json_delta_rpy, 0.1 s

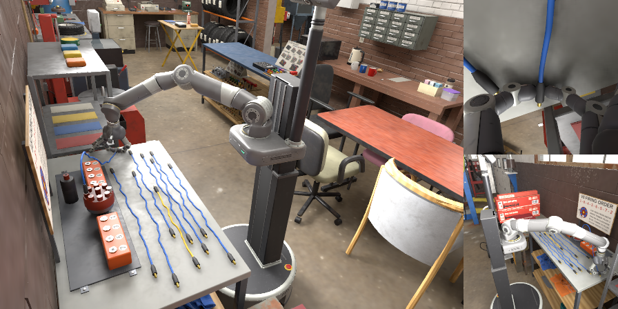R 663 -428 5, 1 -15 -99, 92 -38 7, 11, tips 0 -19 158, 30 125 157, 0 16 161, -30 125 156. Base. Camera 764 1181 904, -39 -77 -50, -91 41 7

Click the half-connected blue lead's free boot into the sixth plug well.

{"arm": {"grip": 0.00, "thumb": {"thumb_x": 0.0, "thumb_y": 5.7, "thumb_z": -3.3}, "index": {"index_x": 0.0, "index_y": -3.0, "index_z": 2.6}, "middle": {"middle_x": 0.0, "middle_y": -9.0, "middle_z": -5.4}, "ring": {"ring_x": 0.0, "ring_y": -3.6, "ring_z": 3.0}}}
